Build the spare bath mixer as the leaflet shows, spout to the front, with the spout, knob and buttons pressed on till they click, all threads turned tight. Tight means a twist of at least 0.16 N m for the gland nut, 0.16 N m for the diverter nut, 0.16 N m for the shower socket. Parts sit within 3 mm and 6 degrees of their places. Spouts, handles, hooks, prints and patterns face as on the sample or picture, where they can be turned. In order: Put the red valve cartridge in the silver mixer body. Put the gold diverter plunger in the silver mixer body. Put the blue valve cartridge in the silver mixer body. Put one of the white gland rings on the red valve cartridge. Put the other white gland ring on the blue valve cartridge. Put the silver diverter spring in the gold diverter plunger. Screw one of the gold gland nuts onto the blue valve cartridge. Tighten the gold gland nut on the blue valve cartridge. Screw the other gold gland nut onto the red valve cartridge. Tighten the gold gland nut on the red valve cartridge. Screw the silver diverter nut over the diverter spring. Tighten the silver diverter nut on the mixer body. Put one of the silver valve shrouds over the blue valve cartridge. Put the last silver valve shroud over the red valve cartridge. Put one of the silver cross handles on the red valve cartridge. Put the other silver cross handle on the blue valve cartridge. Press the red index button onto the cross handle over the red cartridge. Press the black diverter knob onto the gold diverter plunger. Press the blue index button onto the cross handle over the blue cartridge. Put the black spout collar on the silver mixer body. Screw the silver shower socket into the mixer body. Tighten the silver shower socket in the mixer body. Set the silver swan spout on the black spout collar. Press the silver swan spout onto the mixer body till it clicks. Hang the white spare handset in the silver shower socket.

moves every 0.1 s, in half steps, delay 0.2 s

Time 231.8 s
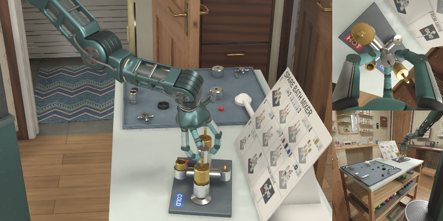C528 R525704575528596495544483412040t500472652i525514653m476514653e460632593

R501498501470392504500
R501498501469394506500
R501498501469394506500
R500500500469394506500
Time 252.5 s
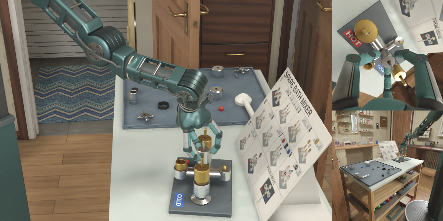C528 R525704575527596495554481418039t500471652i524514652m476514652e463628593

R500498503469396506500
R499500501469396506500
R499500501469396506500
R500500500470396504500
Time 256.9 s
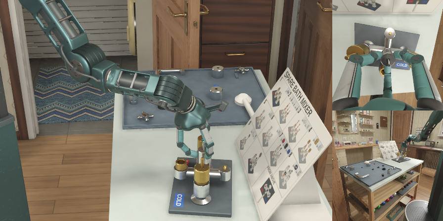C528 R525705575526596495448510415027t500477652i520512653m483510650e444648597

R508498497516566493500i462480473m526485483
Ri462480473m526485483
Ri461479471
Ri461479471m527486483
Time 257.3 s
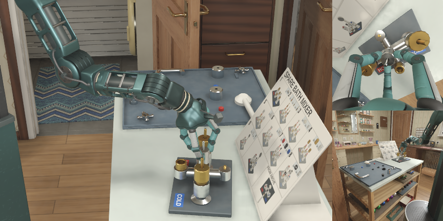C528 R525705576526596496408524468027t500477652i522513653m484509649e436655604

Rt500521490i469483481m521489489
R504500499499504499500t500507497i488494495m508496497
R501500501500506497500t500499500i500500501m500500501
R501500501499504499500t500499500i501501500m499501500
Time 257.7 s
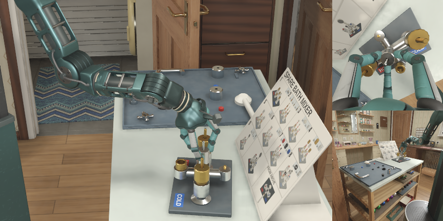C528 R525705576527596496408524469028t500476652i522513653m484509650e436655605

Rt500499500i501500500m498501500
Rt500498499i501501499m498501499
R501498499500500500500t500495499i504502499m495503500
R500480500t500489500i509505499m487507501
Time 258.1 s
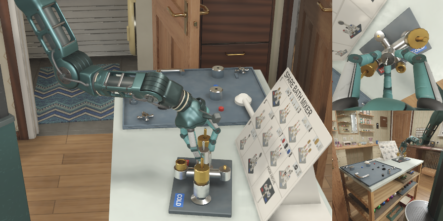C528 R525704576527596495408525470033t500474652i525514654m482510650e435655605

R499456501500498500500t500488501i510506499m486508502
R500438511499494501500i507504500
R504430524499492501500i503502500
R510438555500492503500
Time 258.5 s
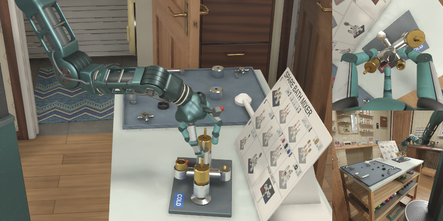C528 R525696577527596496408524468059t500462653i534520652m469518652e436655605

R515452582501490504500
R517468599503490503500m499501501
R517478605501490501500
R516484609501490501500
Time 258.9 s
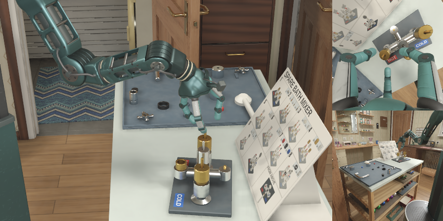C528 R527686590526597498410523463061t500461653i534520652m467519652e438654608

R518484610501492501500
R516484609504492501500
R518482610504492501500
R517484607501492501500
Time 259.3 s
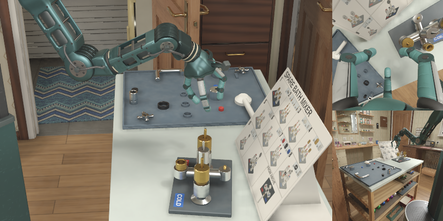C528 R531682617524597501413522457062t500461653i534520652m466520653e441654618

R516486609501490501500
R516484609501490501500
R516484609501492501500
R518484607504492501500
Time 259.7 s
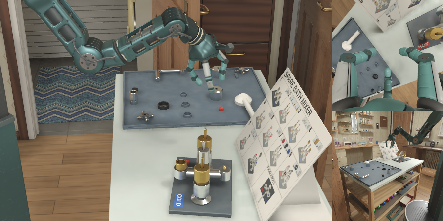C528 R535679640523597503415522451062t500461653i534520652m466520653e446652627

R516484609504492501500
R516482609501492501500
R516484609501492501500
R516484609503492500500
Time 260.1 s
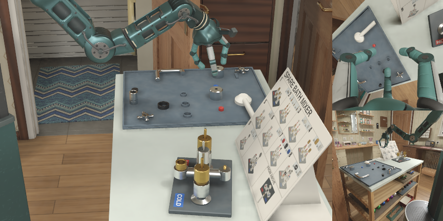C528 R538675664521598506418521447062t500461653i534520652m466520653e452647637

R516484609503492500500
R516482609501492501500
R515482607501492501500
R516482606501492501500
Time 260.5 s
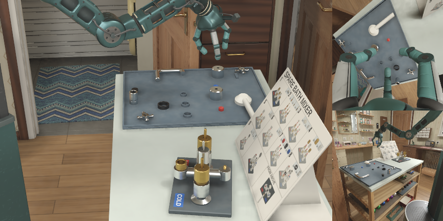C528 R542672687520598508421521442062t500461653i534520652m466520653e458638648

R515484599503494500500
R509486579503496500500
R505490555501496501500
R503494528
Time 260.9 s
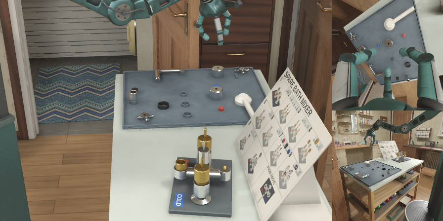C528 R545668708518598510424520439062t500461653i534520652m466520653e464625660

hold
hold
hold
hold
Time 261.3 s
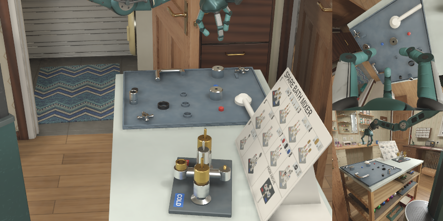C528 R545668712517598510424520438062t500461653i534520652m466520653e465621662

hold
R500502500
R500508500e499512499
R500520500e499524499
R500532500e499534499
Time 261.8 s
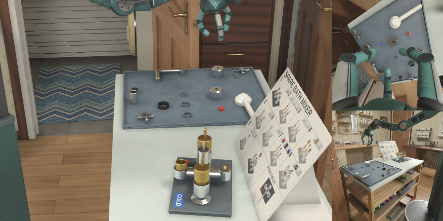C528 R545668712518598511424520438062t500461653i534520652m466520653e465622662

R500540500e499540499
R500550500e499546499
R500556500e499548499
R500554500e499548499
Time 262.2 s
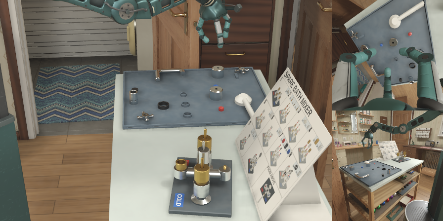C528 R545677712518598511424520438062t500461653i534520652m466520653e465631662

R500546500e500546500
R500546500e500546500
R500546500e500546500
R500544500e499546499
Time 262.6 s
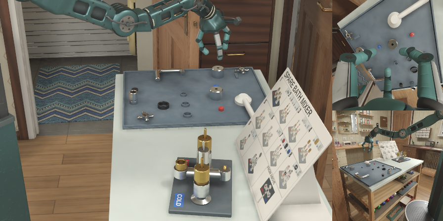C528 R545688712518598511424520438062t500461653i534520652m466520653e465641662

R500542500e499546499
R500546500e499546499
R500546500e499546499
R500546500e499546499
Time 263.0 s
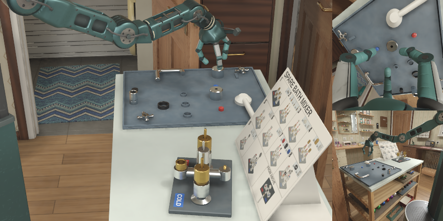C528 R545698712518598511424520438062t500461653i534520652m466520653e465651662

R500542500e500546500
R500544500e499546499
R500544500e500546500
R499548501e499546499
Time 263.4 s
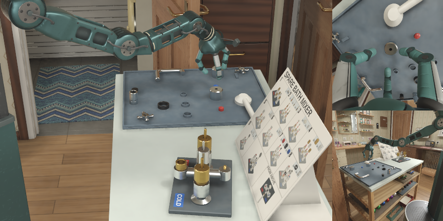C528 R545708712518598511424520438062t500461653i534520652m466520653e465661662

R500544500e499544499
R500536500e500542500
R500524500e500538500
R500512500
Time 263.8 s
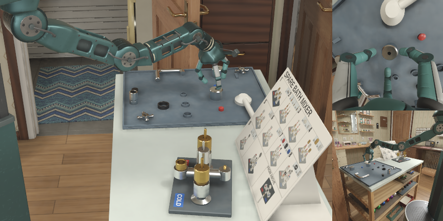C528 R545717712518598510424520438062t500461653i534520652m466520653e465670662

hold
hold
hold
hold
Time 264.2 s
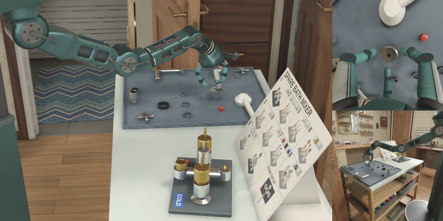C528 R545719712518598510424520438062t500461653i534520652m466520653e465673662

R503522500
R503540500
R501538499
R501526499
R500516500
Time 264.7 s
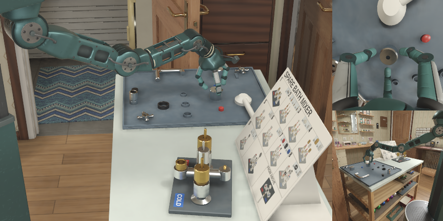C528 R545723712517598510424520438062t500461653i534520652m466520653e465673662

R500508500
hold
hold
hold
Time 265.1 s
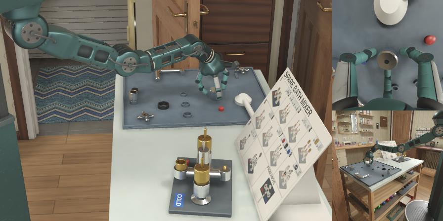C528 R545727712517598510424520438062t500461653i534520652m466520653e465673662

Rt500505500i496497500m505497500
hold
Rt500506500i496497500m505497500
Rt500505500i496498500m505497500
Rt500505500i496498500m505497500
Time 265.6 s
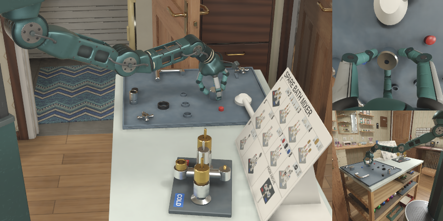C528 R545727712518598510424520438052t500466653i531518652m470517653e465673662

Rt500501500i496498500m505497500
Rt500503499i498499499m503498499
Rt500507498i493496498m508496497
Rt500511497i488493496m512493495
Rt500511496i487492495m513492494
R500494500
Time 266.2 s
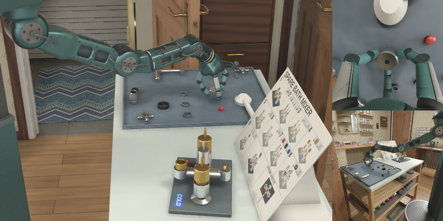C528 R545727712517598510424520438046t500469653i528516652m474515653e465673662

R500482500
R503470494501498501500
R506464483501498504500
R513462459500496508500
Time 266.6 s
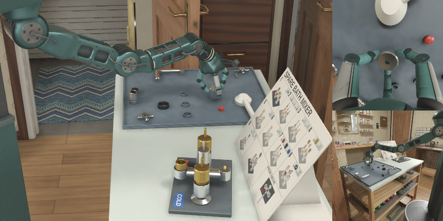C528 R546724711517598511424520438045t500470652i528516652m474515652e465672661

R521466431499496510500
R526470408501498510500
R528472398501498510500
R526472394500498508500
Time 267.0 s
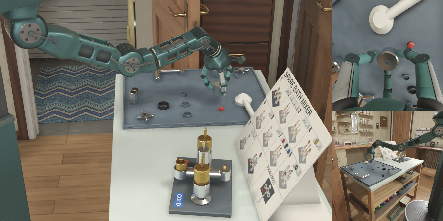C528 R549716698511599511425516436045t500470652i528516652m474515652e470671654

R522474392499498507500
R519476390500498506500
R515476391499498504500
R512476388499498504500
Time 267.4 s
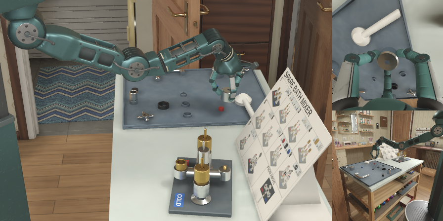C528 R554711678506599512425512435045t500470652i528516652m474515652e474669645

R508476390
R504474388501498501500
R499474390
R497474390
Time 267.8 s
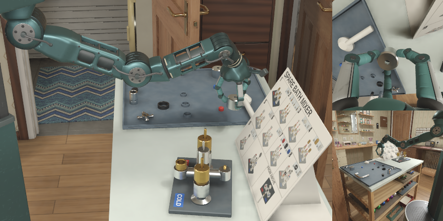C528 R556706654504599511426510434045t500470652i528516652m474515652e477667632

R494476390499498501500
R488476390500496500500
R484476391
R480476390501496499500
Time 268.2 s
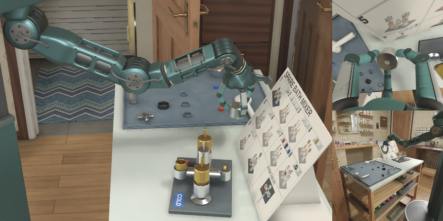C528 R555700627503599512427511433045t500470652i528516652m474515652e478666615

R475474391500496497500
R473474394500496497500
R468474396500496497500
R464474397500496497500
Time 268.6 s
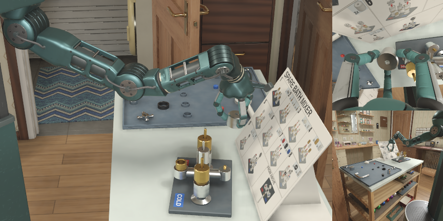C528 R550695603505599513429513431045t500470652i528516652m474515652e476664601

R458474397500496497500
R451476398500494494500
R446478401500494494500
R442482406501492496500
